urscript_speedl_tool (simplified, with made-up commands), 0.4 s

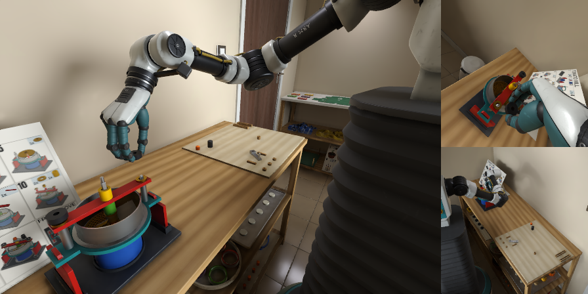R -187 206 421, 0 100 1, -39 1 -92, 22, tips 15 29 125, 23 66 125, 6 65 125, -10 43 56, -22 42 51. Base. Camera 425, 1 41 91, 100 -2 0

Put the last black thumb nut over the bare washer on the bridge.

speedl(in_tool([0.011, 0.008, -0.003, 0.01, 0.01, -0.67]), a=5)
rq_move(238)
set_thumb([0.000, 0.000, 0.000])
set_index([0.000, 0.000, 0.000])
set_middle([0.000, 0.000, 0.000])
set_ring([0.000, 0.000, 0.000])
set_little([0.000, 0.000, 0.000])
set_base([0.000, 0.000, 0.000])
